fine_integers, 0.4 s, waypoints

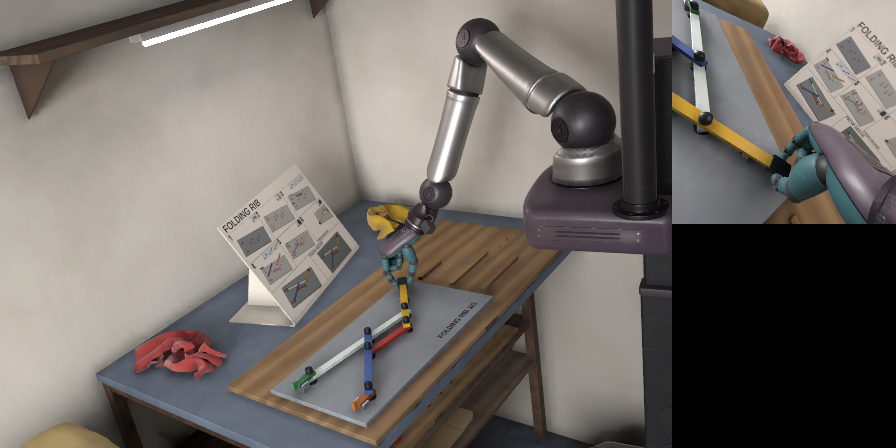R 522 -45 811, 0 -1 -100, 91 42 -1, 10, tips 15 28 124, 15 63 125, 7 44 69, -10 41 61, -22 40 55. Base. Camera -252 1378 1661, 50 -77 -38, -86 -47 -18
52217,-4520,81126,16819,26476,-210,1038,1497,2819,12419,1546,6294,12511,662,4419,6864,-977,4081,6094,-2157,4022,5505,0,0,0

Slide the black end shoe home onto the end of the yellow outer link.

51883,-3925,81157,16711,26561,-218,0,1574,3248,12346,1594,5907,12409,651,4413,6908,-1011,4055,6171,-2128,4020,5491,-8,10,0
